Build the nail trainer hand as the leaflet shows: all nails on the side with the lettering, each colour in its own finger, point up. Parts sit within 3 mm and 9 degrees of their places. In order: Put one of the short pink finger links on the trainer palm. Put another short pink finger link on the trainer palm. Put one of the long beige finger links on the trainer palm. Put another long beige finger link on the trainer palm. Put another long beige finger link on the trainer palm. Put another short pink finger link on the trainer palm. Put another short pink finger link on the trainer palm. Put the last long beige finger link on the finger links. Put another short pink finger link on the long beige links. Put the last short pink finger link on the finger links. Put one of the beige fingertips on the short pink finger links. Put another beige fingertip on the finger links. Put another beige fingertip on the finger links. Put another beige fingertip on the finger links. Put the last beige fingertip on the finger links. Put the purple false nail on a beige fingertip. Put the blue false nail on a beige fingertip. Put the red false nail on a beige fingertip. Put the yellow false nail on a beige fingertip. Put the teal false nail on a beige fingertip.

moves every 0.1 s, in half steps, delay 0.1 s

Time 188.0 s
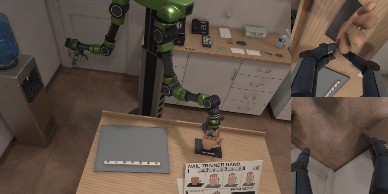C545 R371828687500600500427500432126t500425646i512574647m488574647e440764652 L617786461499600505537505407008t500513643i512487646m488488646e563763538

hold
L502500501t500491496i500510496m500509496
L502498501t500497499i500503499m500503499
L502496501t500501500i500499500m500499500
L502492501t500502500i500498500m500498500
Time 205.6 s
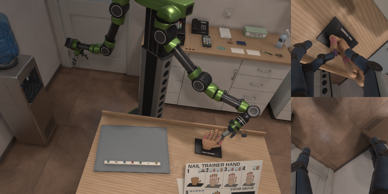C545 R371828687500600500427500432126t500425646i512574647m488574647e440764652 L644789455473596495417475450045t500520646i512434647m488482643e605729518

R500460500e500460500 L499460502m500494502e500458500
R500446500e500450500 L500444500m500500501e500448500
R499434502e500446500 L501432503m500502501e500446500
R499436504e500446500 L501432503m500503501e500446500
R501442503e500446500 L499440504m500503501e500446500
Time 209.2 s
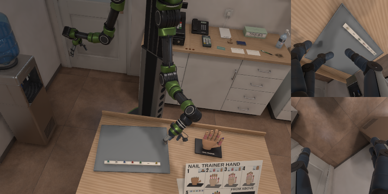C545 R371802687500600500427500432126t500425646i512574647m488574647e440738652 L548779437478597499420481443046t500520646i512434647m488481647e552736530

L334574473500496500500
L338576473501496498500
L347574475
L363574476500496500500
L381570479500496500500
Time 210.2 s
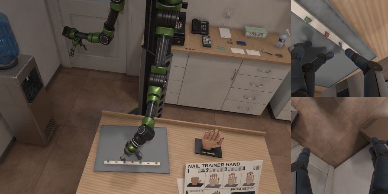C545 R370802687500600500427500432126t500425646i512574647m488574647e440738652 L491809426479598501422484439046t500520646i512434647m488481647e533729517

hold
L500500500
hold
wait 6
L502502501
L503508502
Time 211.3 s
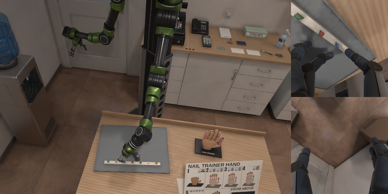C545 R371802687500600500427500432126t500425646i512574647m488574647e440738652 L489811426480598501423484439046t500520646i512434647m488481647e532728515

L503516502499502502500
L503524502
L503530499
L502530501
L502524501
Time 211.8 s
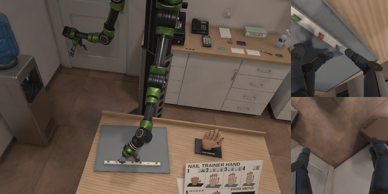C545 R371802687500600500427500432126t500425646i512574647m488574647e440738652 L489815426479598501422484439046t500520646i512434647m488481647e532726512

L503516502
hold
hold
hold
Lt500497501m500503501
Lt500496501m500504500
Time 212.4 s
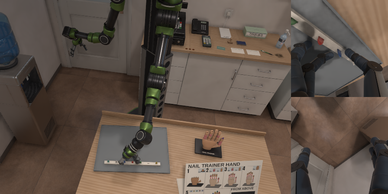C545 R371802687500600500427500432126t500425646i512574647m488574647e440738652 L489819426479598501422484439046t500520646i512434647m488481647e531724509

Lt500495500m500505499
Lt500494499m500506499
Lt500494499m500505499
Lt500494499m500505499
Lt500494499m500505499
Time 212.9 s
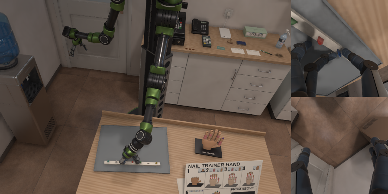C545 R371802687500600500427500432126t500425646i512574647m488574647e440738652 L489819426479598501422484439034t500512646i512434647m488488646e531724509

Lt500495499m500505499
Lm500505499
Lm500504499
hold
Lm500503499
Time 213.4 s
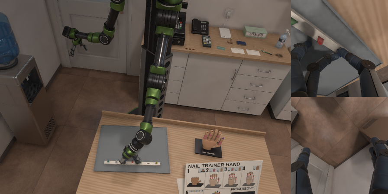C545 R371802687500600500427500432126t500425646i512574647m488574647e440738652 L489819426479598501422484439026t500507645i512434647m488494645e531724509

Lt500498499m500504498
Lm500505498
Lt500497498
Lm500505498
Lt500497499
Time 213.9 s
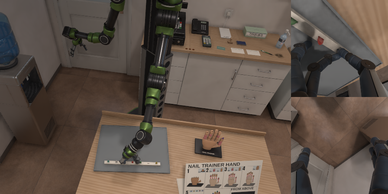C545 R371802687500600500427500432126t500425646i512574647m488574647e440738652 L489819426479598501422484439024t500506644i512434647m488496644e531724509

L502496501
L502484501
L502468501
L503454502
L507448505
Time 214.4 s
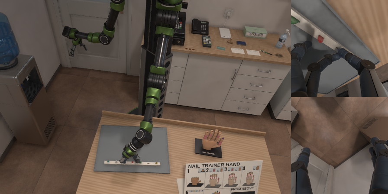C545 R371802687500600500427500432126t500425646i512574647m488574647e440738652 L489816425479598500422483439024t500506644i512434647m488496644e532726511

L517452507
L530462509501500498500
L553468515
L577470519501502496500
L606466527501504496500
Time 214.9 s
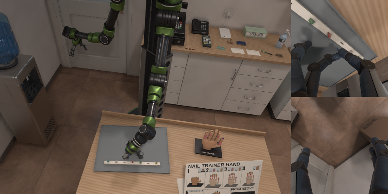C545 R370802687500600500427500432126t500425646i512574647m488574647e440738652 L496807427480598501422484439024t500506644i512434647m488496644e535730519

L629460531502504494500
L648452536505504493500
L660448540505506493500
L669446541505506493500
L673446542503506492500
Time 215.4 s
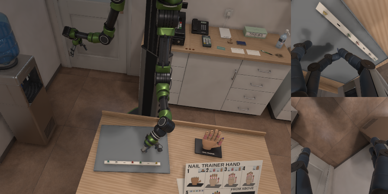C545 R371802687500600500427500432126t500425646i512574647m488574647e440738652 L525797435484599502419488442024t500506644i512434647m488496644e544736529

L673446542504506491500
L673446542504506491500
L673444542506506492500
L673444542506506492500
L673444542504506491500
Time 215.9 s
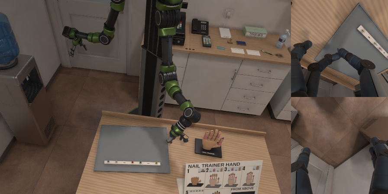C545 R371802687500600500427500432126t500425646i512574647m488574647e440738652 L562786445490599505417494445024t500506644i512434647m488496644e553737533

L671446541503506492500
L667446540503504492500
L660448540505504493500
L643454536505504493500
L623460529503504492500
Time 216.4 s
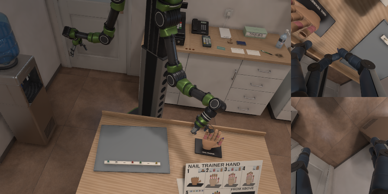C545 R371801687500600500427500432126t500425646i512574647m488574647e440738652 L598774454495600507415499448024t500506644i512434647m488496644e566733529

L596468523502504494500
L571478517
L544498514
L526516508
L511532505501500498500
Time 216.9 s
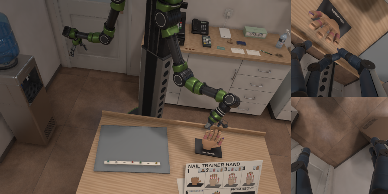C545 R371801687500600500427500432126t500425646i512574647m488574647e440738652 L616770458498600508414502450024t500506644i512434647m488496644e576728526

L504536501
L502528501
hold
L501504503
hold
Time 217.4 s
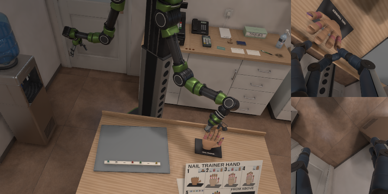C545 R371801687500600500427500432126t500425646i512574647m488574647e440738652 L617776458498600509414503450024t500506644i512434647m488496644e576728527

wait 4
L501500503
hold
hold
hold
L501502503498502503500
L501506503495504504500
L502508504495504504500
L502508504495502504500
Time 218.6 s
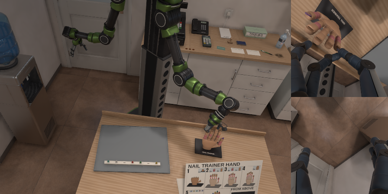C545 R371801687500600500427500432126t500425646i512574647m488574647e440738652 L616777459497600507413501451024t500506644i512434647m488496644e576728527

L503506507
L503504507499500502500
L503504507
L501506506
L501506503
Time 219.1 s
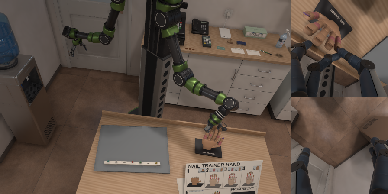C545 R371801687500600500427500432126t500425646i512574647m488574647e440738652 L617778459496600506413499451024t500506644i512434647m488496644e576729528

L501506503
L499504502
L499504502
L499504502499500504500
L502502504499500509500
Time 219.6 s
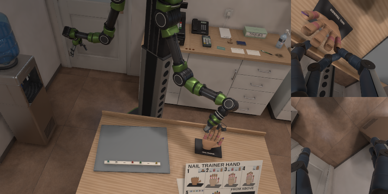C545 R371801687500600500427500432126t500425646i512574647m488574647e440738652 L616780459496600506413499451024t500506644i512434647m488496644e576729528

L506502502499500516500
L509502501498500523500
L512500501497500525500
L510500502497500522500
L508500503497500515500
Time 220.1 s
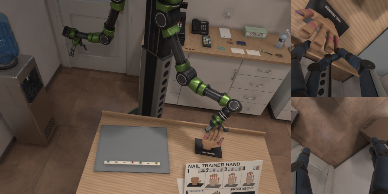C545 R371801687500600500427500432126t500425646i512574647m488574647e440738652 L617780459482598505414486451024t500506644i512434647m488496644e581726526

L503500502498500510500
hold
hold
L501498503
hold
hold
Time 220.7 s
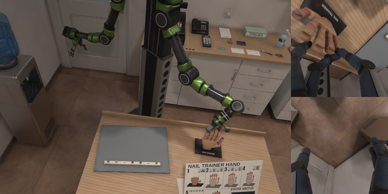C545 R371801687500600500427500432126t500425646i512574647m488574647e440738652 L618780459476597503415481452024t500506644i512434647m488496644e584724525

Lt500501500m500496500
Lm500497500
Lm500497500
Lm500496500
Lm500495501
Lt500499500m500494502
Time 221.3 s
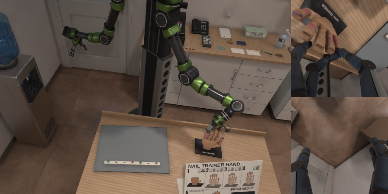C545 R371801687500600500427500432126t500425646i512574647m488574647e440738652 L618780459476597503415481452026t500507644i512434647m488492644e584724525

Lm500494502
Lm500494501
Lm500495501
hold
hold
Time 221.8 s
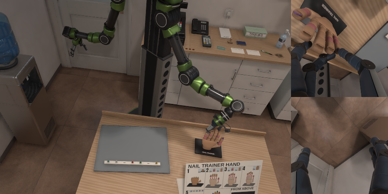C545 R371801687500600500427500432126t500425646i512574647m488574647e440738652 L618780459476597503415481452030t500506644i512434647m488484646e584724525

Lt500504500
hold
Lt500504500
Lt500505500
Lt500505501
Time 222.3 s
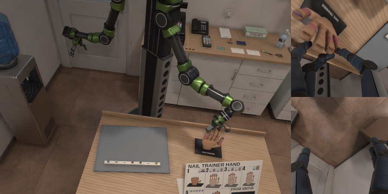C545 R371801687500600500427500432126t500425646i512574647m488574647e440738652 L618780459476597503415481452034t500510644i512434647m488483647e584724525

Lt500506501
Lt500506501
Lt500506501
hold
Lt500503500
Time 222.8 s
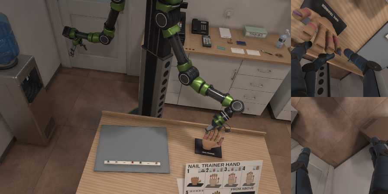C545 R371801687500600500427500432126t500425646i512574647m488574647e440738652 L618780459476597503415481452043t500519645i512434647m488483647e584724525

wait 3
L501494503
L501486503
L499478502
L495474504498498499500
L482476512
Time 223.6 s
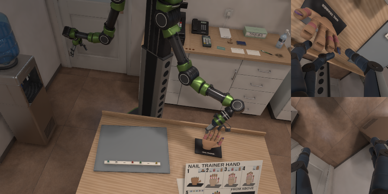C545 R371801687500600500427500432126t500425646i512574647m488574647e440738652 L618778459476597503415481452045t500521645i512434647m488483647e584724525

L464484524497496498500
L434492535498494499500
L406496544
L371498549
L347498550502500501500
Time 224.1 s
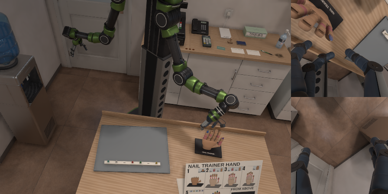C545 R371801687500600500427500432126t500425646i512574647m488574647e440738652 L608775464477597501416481449045t500521645i512434647m488482647e574732533

L328502544503498502500
L324506534502496501500
L322518515502496501500
L325532496502494501500
L329548477502494501500
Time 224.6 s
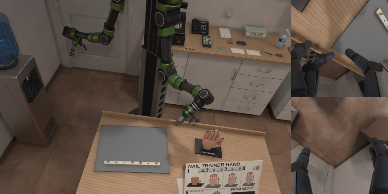C545 R370802687500600500427500432126t500425646i512574647m488574647e440738652 L571776472478598502417482447045t500521645i512434647m488482647e552741550

L335560461500494500500
L343568442498494499500
L350570425497494501500
L358572409497492501500
L365570397
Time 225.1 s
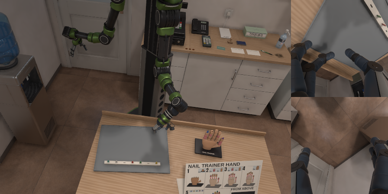C545 R370802687500600500427500432126t500425646i512574647m488574647e440738652 L535789462479598502419484444045t500521645i512434647m488482647e545742555

L374570391497494501500
L383570388497494501500
L404568392497494501500
L424560399
L452546415498496499500
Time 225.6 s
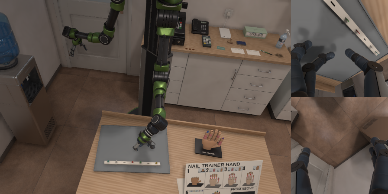C545 R370802687500600500427500432126t500425646i512574647m488574647e440738652 L508804439479598502421484440045t500521645i512434647m488482647e541737533

L471530436
L490516462
L498506482
hold
hold
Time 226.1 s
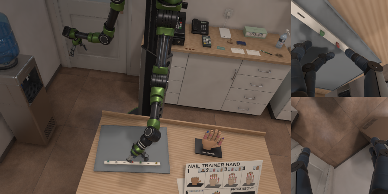C545 R371802687500600500427500432126t500425646i512574647m488574647e440738652 L502812426480598501422485439045t500521645i512434647m488482647e537730517

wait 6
L502498501
hold
hold
L502502501
L502508501499502502500
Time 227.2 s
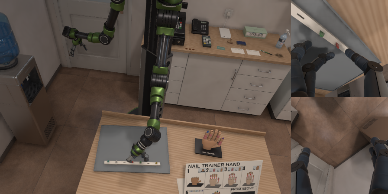C545 R371802687500600500427500432126t500425646i512574647m488574647e440738652 L502811426480598501422484439045t500521645i512434647m488482647e537730516

L502516501
L502524501499504502500
L502528501
L502530501
L502522501
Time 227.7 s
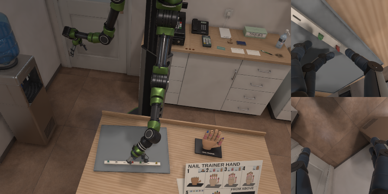C545 R371802687500600500427500432126t500425646i512574647m488574647e440738652 L502815426479598501421484441045t500521645i512434647m488482647e537728514

L502516501
hold
hold
hold
hold
Lt500497501m500504500
